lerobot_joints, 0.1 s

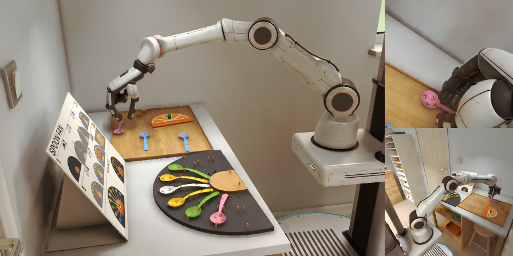R joints 20 46 58 5 49 -42, 841 -214 72, -1 0 -100, 100 0 -1, 19, tips 21 47 177, 34 87 178, 9 87 178, -14 57 93, -31 55 84. Torso joints 387. Base. Camera 732 1252 627, -10 -91 -39, -99 12 -2
{"j1.pos": 20.0, "j2.pos": 45.8, "j3.pos": 58.1, "j4.pos": 4.6, "j5.pos": 49.4, "j6.pos": -42.2, "grip.pos": 14, "thumb_x.pos": 21.3, "thumb_y.pos": 46.8, "thumb_z.pos": 176.9, "index_x.pos": 34.1, "index_y.pos": 86.9, "index_z.pos": 178.1, "middle_x.pos": 9.4, "middle_y.pos": 86.8, "middle_z.pos": 178.3, "ring_x.pos": -13.9, "ring_y.pos": 56.9, "ring_z.pos": 93.5, "little_x.pos": -30.5, "little_y.pos": 55.3, "little_z.pos": 84.4, "t1.pos": 387.0, "forward.pos": 0.0, "left.pos": 0.0, "turn_left.pos": 0.0}

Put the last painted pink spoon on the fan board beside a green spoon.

{"j1.pos": 22.5, "j2.pos": 53.4, "j3.pos": 47.0, "j4.pos": 4.7, "j5.pos": 54.0, "j6.pos": -46.5, "grip.pos": 14, "thumb_x.pos": 21.4, "thumb_y.pos": 46.5, "thumb_z.pos": 177.0, "index_x.pos": 34.1, "index_y.pos": 87.0, "index_z.pos": 178.1, "middle_x.pos": 9.3, "middle_y.pos": 86.8, "middle_z.pos": 178.3, "ring_x.pos": -14.0, "ring_y.pos": 57.4, "ring_z.pos": 93.3, "little_x.pos": -29.9, "little_y.pos": 55.3, "little_z.pos": 84.4, "t1.pos": 387.1, "forward.pos": 0.0, "left.pos": -0.1, "turn_left.pos": 0.0}
